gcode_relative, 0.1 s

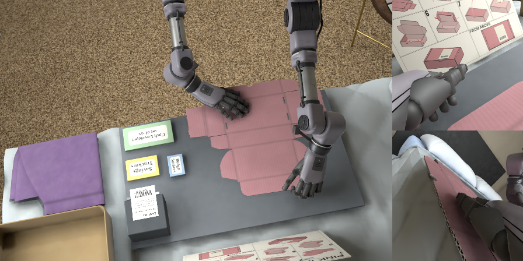R 278 -62 669, 24 26 -94, 48 81 35, 29, tips 56 104 74, 30 144 97, 5 153 102, -20 144 98, -44 120 88. L 610 111 740, -11 -37 -92, -98 18 5, 0, tips 64 -96 80, 24 -80 105, 5 -84 111, -14 -79 106, -33 -68 91. Base. Camera 1211 -135 2216, -49 -2 -87, 12 99 -9

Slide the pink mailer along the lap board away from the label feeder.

T1 G91 G1 X2.6 Y0.8 Z-1.5 A0.8 B-3.1 C0.7 S24.9
T1 M100 (middle) 0.0 -0.7 0.9
